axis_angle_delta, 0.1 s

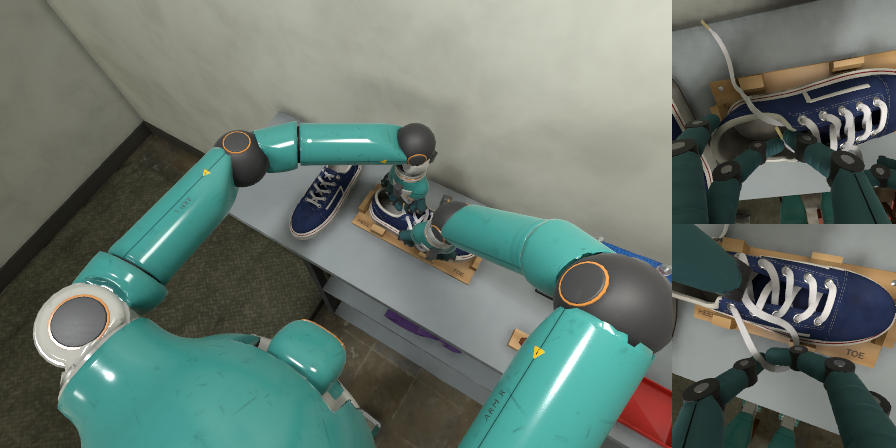R 475 -41 867, 13 21 -97, 29 -94 -17, 22, tips 0 -25 146, 12 -8 133, -12 37 146. L 542 38 874, 0 2 -100, -21 -98 -2, 30, tips 0 8 145, 12 -73 147, -12 -7 146. Base. Camera 144 -131 1693, 31 31 -90, 54 -84 -10

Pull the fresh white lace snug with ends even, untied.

right gripper: 2.7; thumb: 0.0 -0.6 0.0; index: 0.0 0.0 0.0; middle: 0.0 0.1 0.0
left position: 0.0 0.0 0.0; gripper: 2.9; thumb: 0.0 0.0 -0.1; index: 0.0 0.0 0.0; middle: 0.0 0.0 -0.1
base: 0.0 0.0 0.0
